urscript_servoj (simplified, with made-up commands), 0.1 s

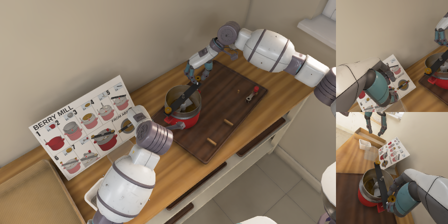R joints 91 25 -70 70 96 -69 -41, 824 -2 204, 0 -1 -100, 17 98 -1, 21, tips 21 37 153, 34 76 155, 9 80 154. L joints 43 55 -16 135 31 -94 55, 611 323 274, 23 3 -97, -94 -24 -23, 34, tips 22 -31 153, 34 -85 155, 9 -85 154. Torso joints 525. Base. Camera 65 381 1146, 54 -17 -82, -32 -95 -2
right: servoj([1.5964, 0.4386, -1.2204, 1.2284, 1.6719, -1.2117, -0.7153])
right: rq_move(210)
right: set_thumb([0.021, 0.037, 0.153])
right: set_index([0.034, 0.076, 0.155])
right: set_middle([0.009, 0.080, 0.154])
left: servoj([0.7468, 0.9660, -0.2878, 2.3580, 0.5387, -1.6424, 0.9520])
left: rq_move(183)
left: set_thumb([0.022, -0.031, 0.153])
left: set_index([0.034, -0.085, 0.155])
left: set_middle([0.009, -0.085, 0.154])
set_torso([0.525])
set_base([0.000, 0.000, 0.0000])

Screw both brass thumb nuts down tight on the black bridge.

right: servoj([1.5931, 0.4379, -1.2202, 1.2278, 1.6706, -1.2088, -0.7174])
right: rq_move(243)
right: set_thumb([0.021, 0.047, 0.150])
right: set_index([0.033, 0.073, 0.154])
right: set_middle([0.008, 0.074, 0.152])
left: servoj([0.8703, 0.8367, -0.4152, 2.3058, 0.4103, -1.8404, 1.0522])
